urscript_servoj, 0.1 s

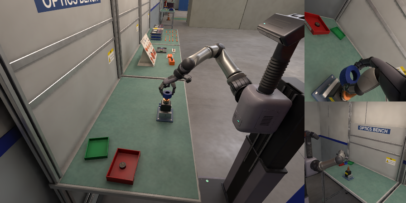R joints 149 58 45 122 87 61 -121, 476 -164 214, 0 0 -100, 100 2 0, 46, tips 13 11 105, 20 69 105, 5 69 105, -8 34 48. Torso joints 784. Base. Camera 537 667 710, 3 -83 -56, -100 -5 3
servoj([2.6007, 1.0105, 0.7894, 2.1206, 1.5155, 1.0729, -2.1141])
rq_move(110)
set_thumb([0.013, 0.011, 0.105])
set_index([0.020, 0.069, 0.105])
set_middle([0.005, 0.069, 0.105])
set_ring([-0.008, 0.034, 0.048])
set_torso([0.784])
set_base([0.000, 0.000, 0.0000])

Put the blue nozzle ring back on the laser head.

servoj([2.6544, 1.2101, 0.7461, 2.0804, 1.5618, 1.0872, -2.4445])
rq_move(157)
set_thumb([0.015, 0.040, 0.098])
set_index([0.019, 0.055, 0.103])
set_middle([0.005, 0.053, 0.101])
set_ring([-0.008, 0.035, 0.048])
